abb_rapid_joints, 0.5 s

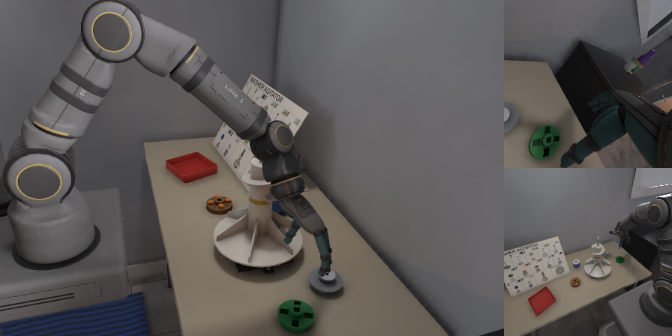R joints -3 25 -13 108 -46 39 97, 494 -156 172, 0 0 -100, 32 -95 0, 81, tips 12 -10 103, 18 89 104, 3 89 105. Torso joints 499. Base. Camera 193 -678 657, 30 83 -47, 95 -31 5
MoveAbsJ [-2.7,25.4,-13.3,107.5,-46.0,38.8,97.2], vmax, fine, tool0;
g_MoveTo 80.6;
Set_thumb [12.3,-10.4,103.2];
Set_index [18.1,88.8,104.0];
Set_middle [3.3,89.3,105.5];
Set_torso [499.5];
Set_base [0.0,0.0,0.0];

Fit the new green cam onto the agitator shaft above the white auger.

MoveAbsJ [-8.1,45.0,-18.7,104.7,-52.0,28.4,116.6], vmax, fine, tool0;
Set_thumb [12.3,-10.5,103.2];
Set_middle [3.4,89.2,105.3];
Set_base [-0.2,0.1,0.0];
